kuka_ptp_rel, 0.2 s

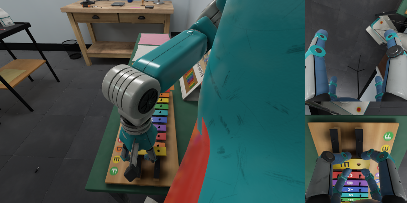R joints 24 44 -72 123 35 -87 97, 225 -196 74, 0 -2 -100, 95 -30 1, 31, tips 0 -22 122, 22 0 122, 0 22 121, -22 0 121. L joints 84 58 -51 88 -83 112 -40, 485 271 508, 0 -1 -100, 0 -100 1, 126, tips 0 73 123, 73 0 123, 0 -73 123, -73 0 123. Torso joints 647. Base. Head -60 45. Camera 117 -70 424, 35 -61 -71, -87 -50 0

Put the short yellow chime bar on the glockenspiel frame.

R: PTP_REL {A1 0.06, A2 -0.78, A3 -0.15, A4 -0.45, A5 -0.24, A6 -0.25, A7 0.18}
R: GRIP(16.1)
